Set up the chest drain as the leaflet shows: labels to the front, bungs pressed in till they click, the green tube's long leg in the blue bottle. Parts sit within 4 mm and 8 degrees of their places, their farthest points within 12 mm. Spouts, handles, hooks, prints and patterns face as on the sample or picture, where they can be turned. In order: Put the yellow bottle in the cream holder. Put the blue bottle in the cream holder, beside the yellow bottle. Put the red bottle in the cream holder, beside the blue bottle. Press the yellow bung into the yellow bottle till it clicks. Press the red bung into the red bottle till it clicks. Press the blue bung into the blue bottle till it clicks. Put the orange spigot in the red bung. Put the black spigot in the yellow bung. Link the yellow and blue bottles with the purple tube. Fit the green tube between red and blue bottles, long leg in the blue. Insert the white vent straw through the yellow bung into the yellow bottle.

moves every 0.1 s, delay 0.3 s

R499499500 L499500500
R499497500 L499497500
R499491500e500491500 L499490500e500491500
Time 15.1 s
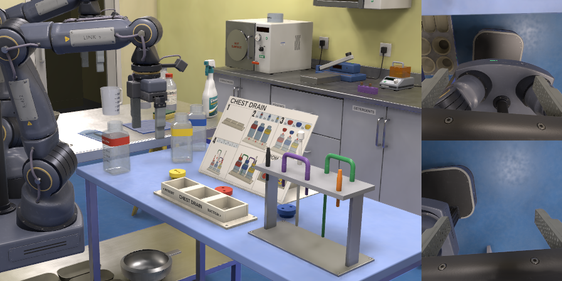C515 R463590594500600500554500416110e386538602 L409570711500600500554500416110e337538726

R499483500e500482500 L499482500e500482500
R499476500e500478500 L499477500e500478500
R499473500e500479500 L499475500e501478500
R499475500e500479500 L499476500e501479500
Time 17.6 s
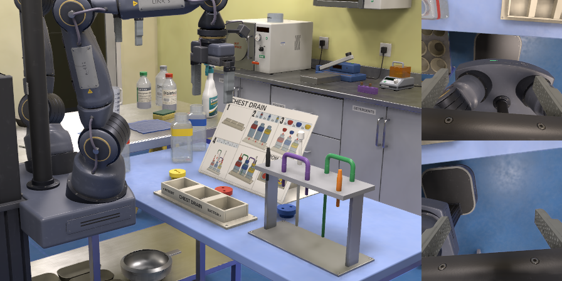C515 R504571601499600500561500421110e425518601 L440550712499600500561500421110e366518721

hold
hold
hold
hold
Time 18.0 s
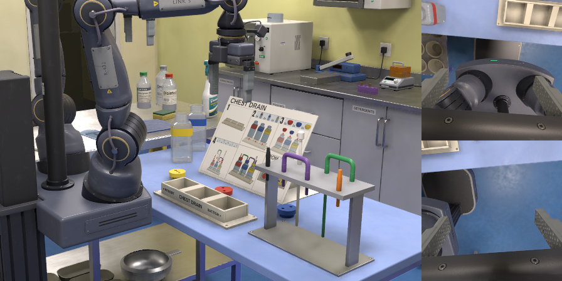C515 R511570603499600500563500422110e432518602 L444550713500600500563500422110e371518720

hold
hold
L502508512500505500468
L506518525500510499500
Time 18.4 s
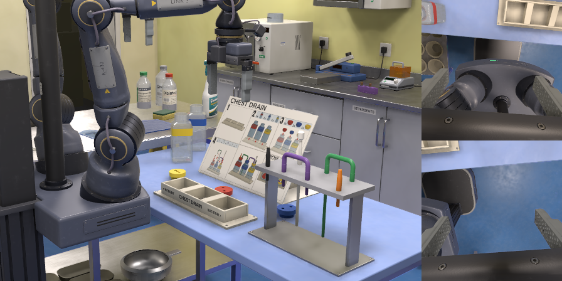C515 R511570603500600500563500422110e433518602 L444550713500600500563500422110e371518720

L508526537500514499500
L510531545501517498500
L511533547501518498500
L512534548501519498500
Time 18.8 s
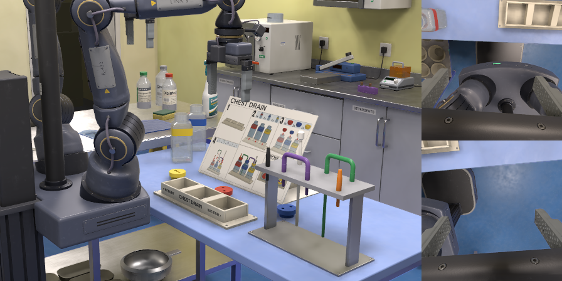C515 R511570603500600500563500422110e433518602 L446554718500600500557500418110e371518721

L512535549501519498500
L512536550501519498500
L512535549501519498500
L512534549501519498500
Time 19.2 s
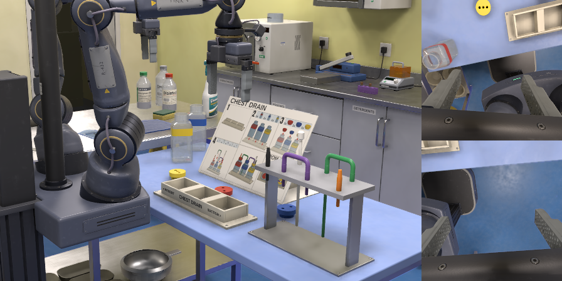C515 R511570603500600500563500422110e433518602 L451568738502600500533499406078e374519723

L513535549501519498500
L512534548500519498500
L512534548500519498500
L512534548501519498500
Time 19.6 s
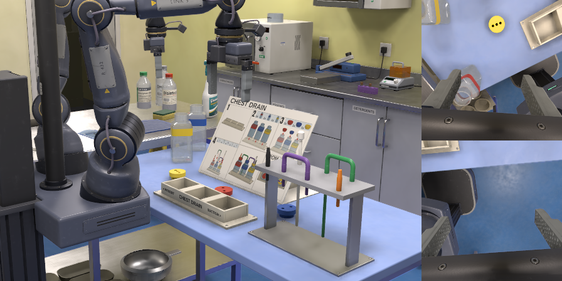C515 R511570603500600500563500422110e433518602 L457584760505600499505499400078e383520728

L513535548501520498500
L513535549500520498500
L512534547500519498500
L512532545500518498500
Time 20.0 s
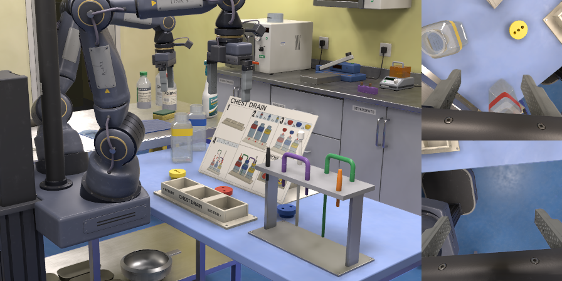C515 R511570603500600500563500422110e433518602 L463599781506600497477499403078e396527738

L510527537500515498500
L508521528500511499500
L504510515501506499500
L501502504
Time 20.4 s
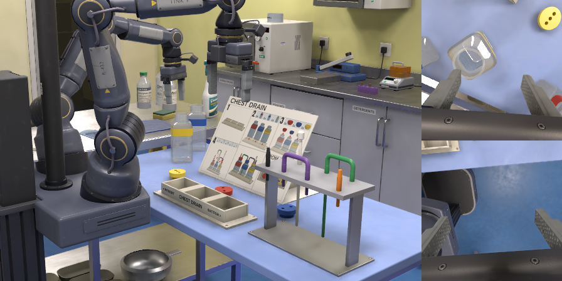C515 R511570603500600500563500422110e433518602 L469614802507600495450499414078e408541753

hold
hold
hold
hold
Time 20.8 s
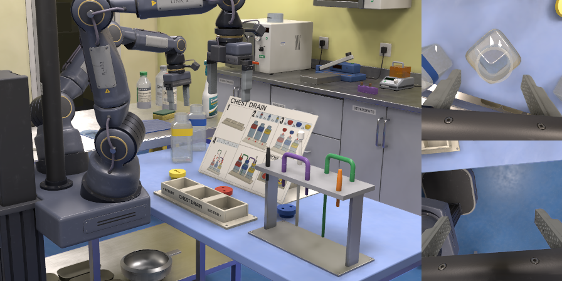C515 R511570603500600500563500422110e432518602 L471620810508600494441500419078e412549758

hold
L499499498
hold
hold
hold
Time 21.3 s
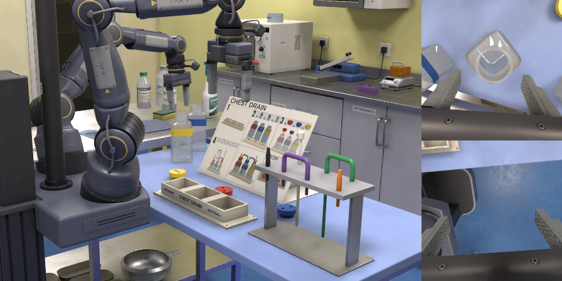C515 R511570603500600500563500422110e433518602 L471620810508600494441500419078e412549758

L500507498
L501515496
L502519496
L502519496
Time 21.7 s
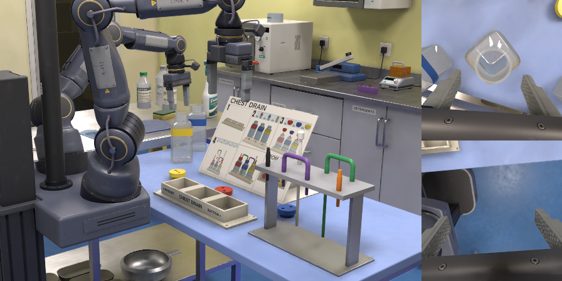C515 R511570603500600500563500422110e433518602 L471620809508600494441500419078e412548758

L503518496
L502516497
L501509498
hold
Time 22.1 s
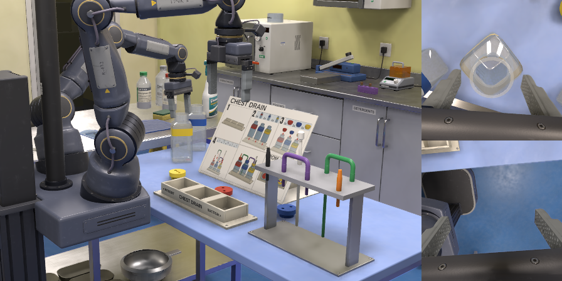C515 R511570603500600500563500422110e433518602 L472629808508600494441500419078e412550759

hold
L499499499
L499499499500500500470
hold
hold
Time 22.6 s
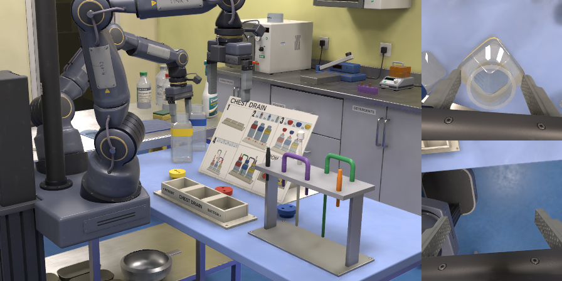C515 R511570603500600500563500422110e433518602 L473632807508600494441500419078e413551759

hold
hold
hold
hold
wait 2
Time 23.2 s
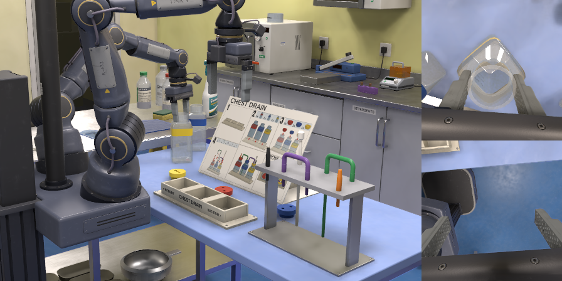C515 R511570603500600500563500422110e433518602 L473632807508600494441500419053e413551759

L499492499
L499484499
L500478500
L500477500
L499484500
L499494499
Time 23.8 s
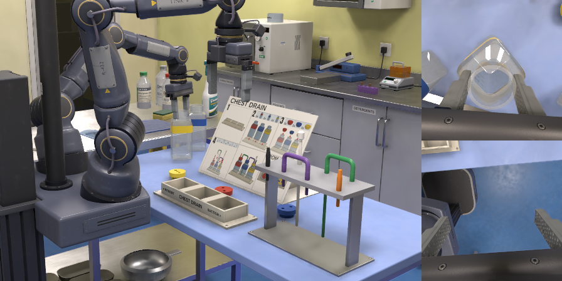C515 R511570603500600500563500422110e433518602 L473628807508600494441500419053e413550759

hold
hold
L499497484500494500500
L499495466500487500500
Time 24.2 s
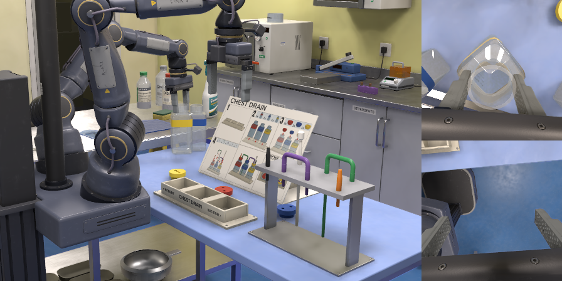C515 R511570603500600500563500422110e432518602 L473624807508600494441500419053e412549758

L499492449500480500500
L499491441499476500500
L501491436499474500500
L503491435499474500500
